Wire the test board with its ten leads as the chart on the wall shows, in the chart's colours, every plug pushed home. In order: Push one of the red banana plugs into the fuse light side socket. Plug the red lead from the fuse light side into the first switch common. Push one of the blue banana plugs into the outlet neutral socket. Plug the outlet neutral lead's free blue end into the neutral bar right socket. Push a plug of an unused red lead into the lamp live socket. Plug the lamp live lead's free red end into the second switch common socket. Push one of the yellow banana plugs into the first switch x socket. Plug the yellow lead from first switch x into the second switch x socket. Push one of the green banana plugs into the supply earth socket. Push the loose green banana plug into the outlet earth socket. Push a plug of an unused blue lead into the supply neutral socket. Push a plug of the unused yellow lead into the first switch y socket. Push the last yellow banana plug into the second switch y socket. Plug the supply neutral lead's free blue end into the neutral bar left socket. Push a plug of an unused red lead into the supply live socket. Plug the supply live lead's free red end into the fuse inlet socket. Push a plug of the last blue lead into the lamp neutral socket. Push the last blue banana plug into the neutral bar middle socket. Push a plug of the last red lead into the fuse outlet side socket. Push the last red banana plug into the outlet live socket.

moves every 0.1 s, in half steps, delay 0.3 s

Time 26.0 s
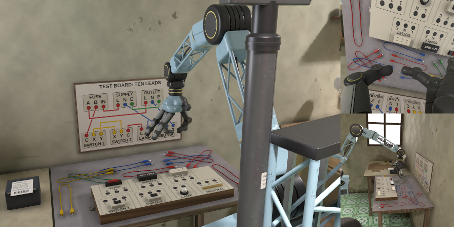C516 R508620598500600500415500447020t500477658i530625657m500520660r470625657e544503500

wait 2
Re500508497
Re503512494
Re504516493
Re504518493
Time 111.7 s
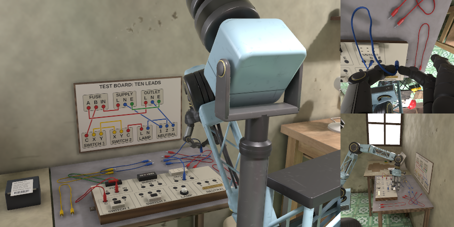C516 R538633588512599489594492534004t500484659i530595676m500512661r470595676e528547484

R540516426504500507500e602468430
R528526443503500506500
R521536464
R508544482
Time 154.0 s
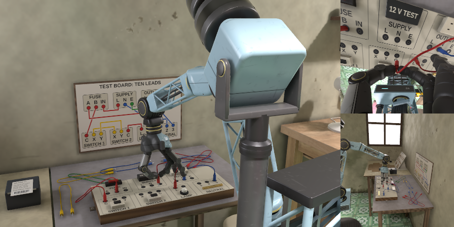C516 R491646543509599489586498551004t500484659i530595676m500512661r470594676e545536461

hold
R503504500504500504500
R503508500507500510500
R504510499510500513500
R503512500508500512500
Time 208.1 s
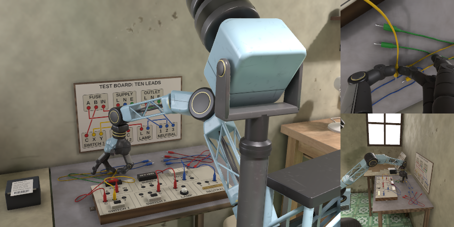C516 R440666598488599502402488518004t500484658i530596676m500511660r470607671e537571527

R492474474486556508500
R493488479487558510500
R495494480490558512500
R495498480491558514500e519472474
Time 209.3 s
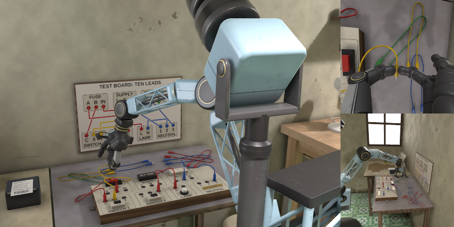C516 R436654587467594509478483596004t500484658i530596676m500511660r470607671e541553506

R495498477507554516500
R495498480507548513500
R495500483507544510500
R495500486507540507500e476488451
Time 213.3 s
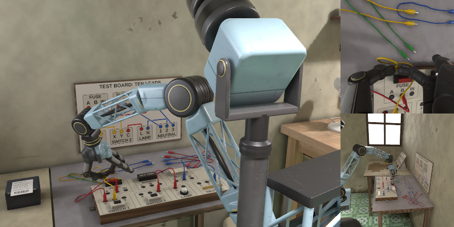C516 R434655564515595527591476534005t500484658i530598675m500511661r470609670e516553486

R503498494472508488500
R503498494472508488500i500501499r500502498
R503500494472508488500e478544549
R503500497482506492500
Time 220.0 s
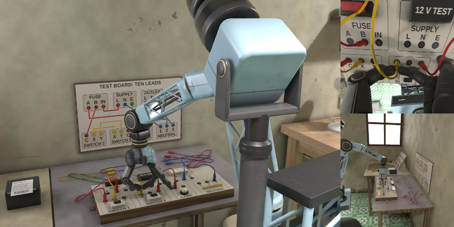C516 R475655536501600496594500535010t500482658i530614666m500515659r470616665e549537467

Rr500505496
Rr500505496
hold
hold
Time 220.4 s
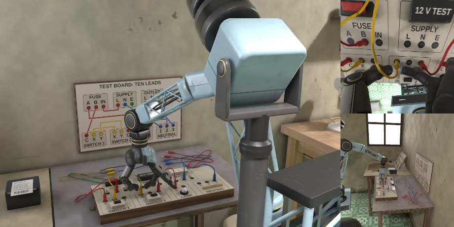C516 R475655536501600496594500535021t500477658i530624658m500521660r470620661e549537467

R501494499t500496500m500503500r500502498
R503490494t500493500m500507500
R503482492t500490500m500510500
R504478490t500489501m500511501r500503497
R505472487t500488506m500511506
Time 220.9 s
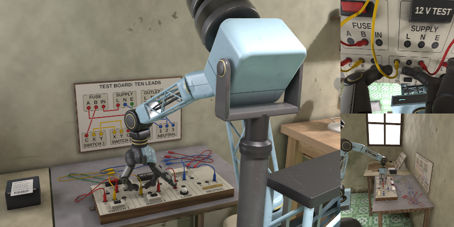C516 R475655536501600496594500535022t500476658i530624657m500522660r470623659e549537467

R507470485t500489509m500510509
R506468483t500493507
R506466483t500500501m500498496r500502498
R503460486500498500500t500509493m500492492
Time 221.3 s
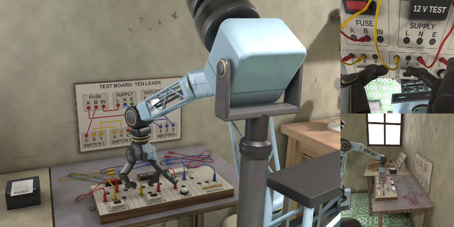C516 R475651534501600496594500535046t500464660i530624657m500534662r470622659e551536464

R497456494500496500500t500512492m500490493
R480458519501490499500t500512493m500490497
R459466544500484497500t500506496m500490499
R440480568502476496500m500495500
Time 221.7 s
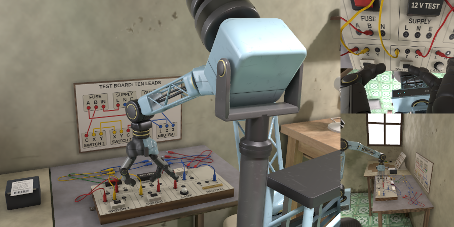C516 R477644531501600496594500535051t500461665i530624657m500535663r470622660e554535459

R431492579504468496500t500501500m500495500e444526581
R427500583507464496500t500504501m500496500e444532583
R427502586507464496500t500505501
R426502584509464497500
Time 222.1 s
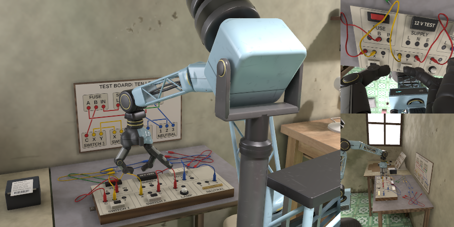C516 R470637538503600497590499544030t500471657i530624657m500524660r470621660e549536465

R427504583509462497500t500500499m500497499
R429510582509464497500t500503498i500495504m500492496r500501499
R431520579509470497500t500501500i500501500m500501500r500503497
R440536568507476499500t500502500i500500501m500499500r500503497
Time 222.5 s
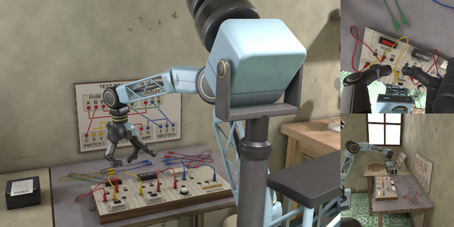C516 R455636555506600502576494565022t500475658i530624657m500521660r470621660e538543482

R453550555506484500500t500501501i500503498m500504502r500505496
R472562535504492502500
R487568515503496503500
R497570503
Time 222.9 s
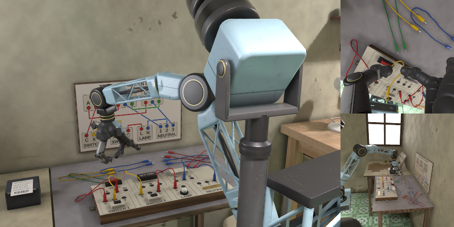C516 R442640571508599508559489580018t500477657i530624658m500518659r470620661e526552495

R500568500
R500562500e497508514
R501548499
R501526499
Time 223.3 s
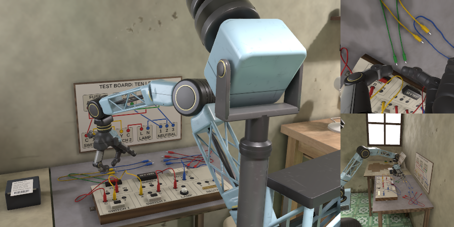C516 R438652575507599509556488582019t500477658i530625657m500520660r470625657e522557500

hold
hold
R501498501
hold
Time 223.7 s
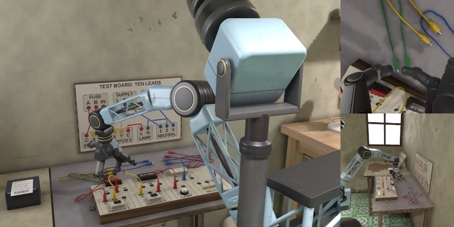C516 R438663575507599510556488582019t500478658i530625657m500520660r470625657e521559502

R501508501
R501522501
R501532501
R501536501
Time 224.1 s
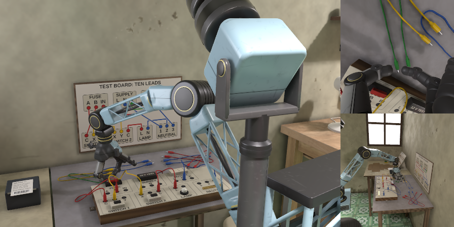C516 R438663575506599510556488582019t500478658i530625657m500520660r470625657e521558502

R501530501
R500522500
R499510499
hold
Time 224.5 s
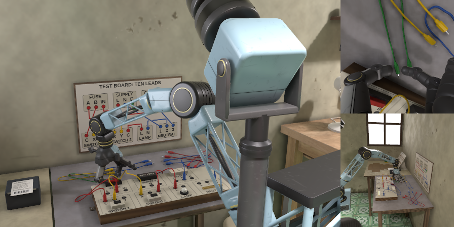C516 R439669576507599510556488582019t500478658i530625657m500520660r470625657e520560503

Rt500499500
hold
Rm500502501
Rm500502502
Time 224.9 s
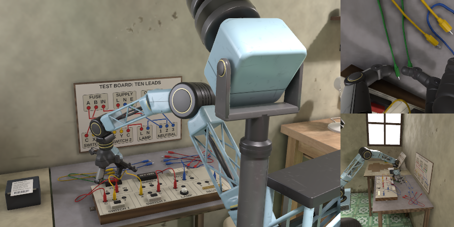C516 R438670576506599509556489582018t500478658i530625657m500520659r470625657e519560504

R500502497
R499498496
hold
R499500496t500498501
Rt500501500m500498500
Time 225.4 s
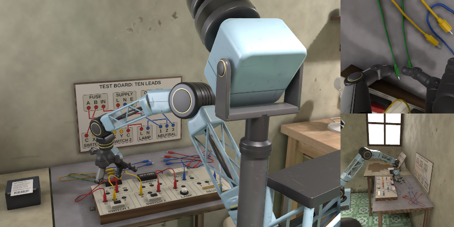C516 R438670576506599509556489582019t500478657i530625657m500520659r470625657e519560504

Rt500505501m500495500
Rt500505500m500495499
Rt500504500m500494500
Rt500504500m500495500
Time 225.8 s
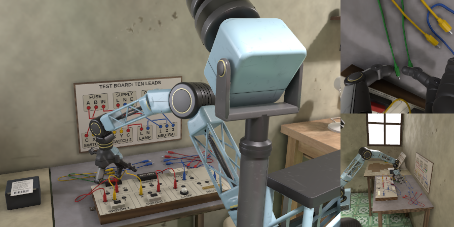C516 R438670576507599509556488582019t500478658i530625657m500520660r470625657e519560504

R501500499m500495500
Rt500504500m500495500
Rt500500499m500498499r500499501
Rt500501498i500496503m500495497r500495504
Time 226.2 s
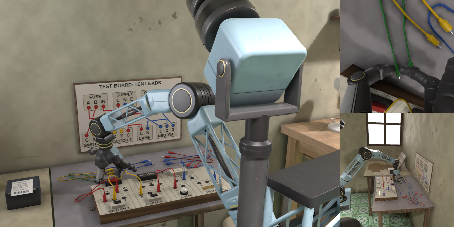C516 R438670575506599509556489582008t500483658i530625657m500514660r470625657e519560504

Ri500492507m500495496r500493506
Rt500503498i500493506m500494497r500493506
Ri500492506r500492506
Ri500493505r500492506
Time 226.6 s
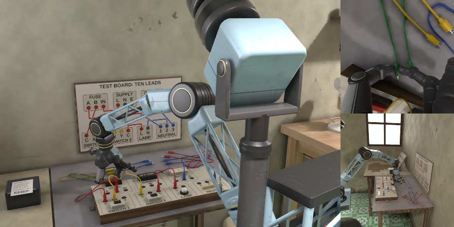C516 R438670575506599510556488582005t500484658i530622659m500512660r470622659e519560503

Ri500493505r500492506
Ri500492505r500492505
hold
Rt500505498m500491496r500498501
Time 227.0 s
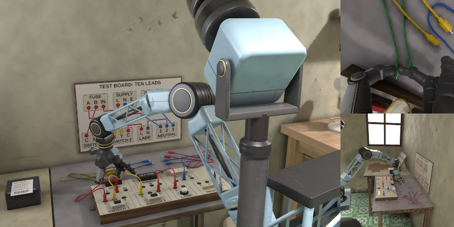C516 R438670575506599509556489582005t500484658i530613666m500512660r470613667e519560504

R499498499t500508496i500496502m500487493r500497502
R500494500t500509495i500494503m500486492r500495503
R500488500i500493504m500485491
R500480500t500508496i500493503m500487493r500496502
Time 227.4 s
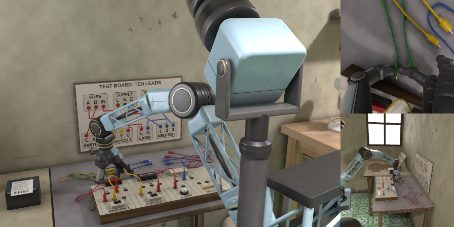C516 R438670575506599509556489582005t500484658i530606671m500512660r470606671e519560504

R500470500t500506497i500494503m500491495r500496502
R500466500t500505498i500496502m500493496
R501466499r500497501
R500476500
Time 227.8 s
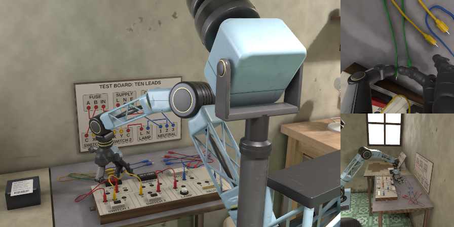C516 R438667575506599510556488582004t500484658i530597675m500511661r470601674e520560503

Rr500497501
hold
hold
hold
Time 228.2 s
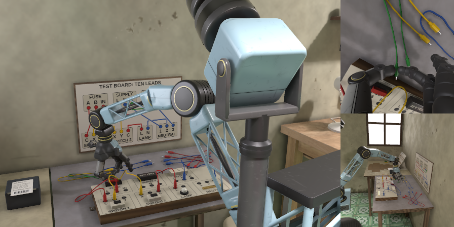C516 R438661575506599510556488582004t500484658i530595676m500512661r470597675e521558501

R488492508496500501500
R475482518491500505500t500505497m500492496r500499500
R462468530488500511500
R458456534490500515500t500506496m500490494
R457434533500500517500t500505497i500499500m500492495
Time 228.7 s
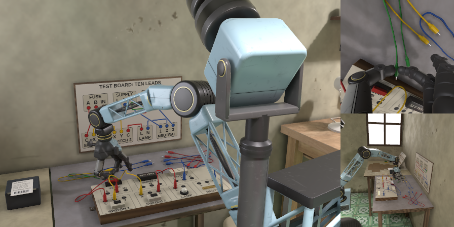C516 R437660576506599508556490582004t500484658i530595676m500512661r470595676e520559502

R457420530508500520500t500506496m500490494e510498502
R458406526514500520500t500507496m500488493e516486491
R462406530516500520500t500506496m500490494e515484486
R463406527519500520500t500507496i500501500m500488493e513480482
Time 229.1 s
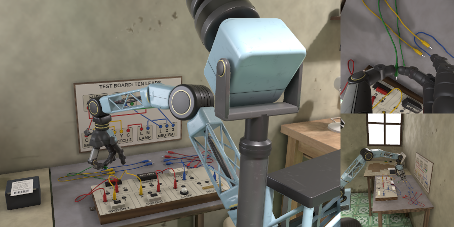C516 R427648583494600506556498583004t500484658i530594677m500512661r470594676e520562507

R464404526519500520500t500508495m500487492
R467400526521500522500t500509494m500485491
R471400522519500523500t500510494m500484490
R474398519521500525500m500483490
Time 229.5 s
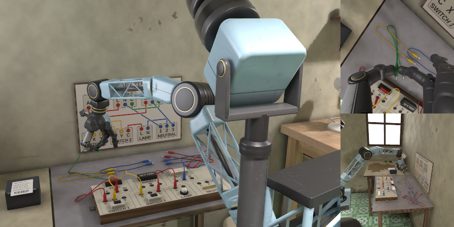C516 R420631588483597516557497582004t500484658i530594676m500512661r470594676e521560505

R478396518522502523500
R477398516522502523500
R477396514523500525500
R480396516523500525500
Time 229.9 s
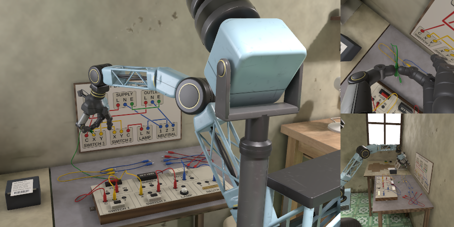C516 R414611593468590529557494582004t500484658i530595677m500511661r470594676e524556501

R481396515522500523500
R486398511519500520500
R491400505518500519500
R497400500517500517500t500509494m500485491
